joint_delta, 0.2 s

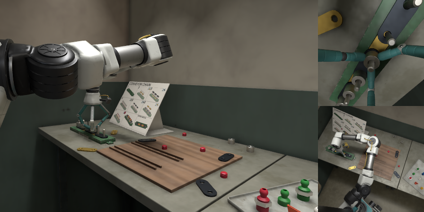R joints -49 118 47 99 -80 72 99, 542 -338 10, 7 0 -100, -36 93 -3, 24, tips 0 -17 167, 17 10 167, -16 9 167. Torso joints 258. Base. Camera -530 -242 285, 92 -37 -13, -37 -93 2

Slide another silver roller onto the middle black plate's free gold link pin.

R499501500499500499500485t500503499i496497497m503498499 B500500500
